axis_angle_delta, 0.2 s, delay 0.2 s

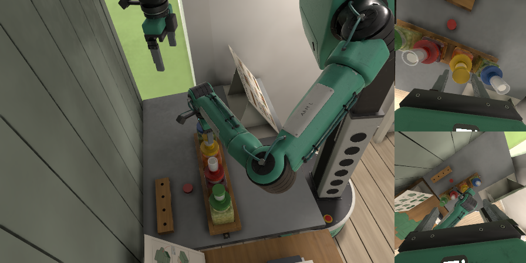R 594 187 613, 0 0 -100, -20 -98 0, 110. L 514 175 227, 0 0 -100, 33 -94 0, 56. Base. Camera 430 874 1062, 11 -65 -75, -99 -2 -13

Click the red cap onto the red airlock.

right position: 0.0 0.0 0.0
left position: 2.3 2.3 2.7; rotation: -0.80 -0.15 -0.59 0.1
base: 0.0 0.0 0.0
